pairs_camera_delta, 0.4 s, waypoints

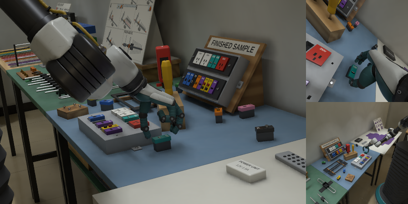R 20 74 1317, 10 96 25, 93 -18 33, 56, tips 15 11 124, 23 83 126, 7 82 125, -10 40 66, -21 39 59. Base. Camera 455, -10 -96 -25

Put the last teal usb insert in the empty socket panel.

position x=+0 y=+12 z=+3 rotation rx=+0.4 ry=-0.4 rz=-0.3 grip=+1 index index_x=+0 index_y=+0 index_z=+0 middle middle_x=+0 middle_y=+0 middle_z=+0 ring ring_x=+0 ring_y=+0 ring_z=+0 little little_x=+0 little_y=+0 little_z=+0 | base forward=+0 left=+0 turn_left=+0.0
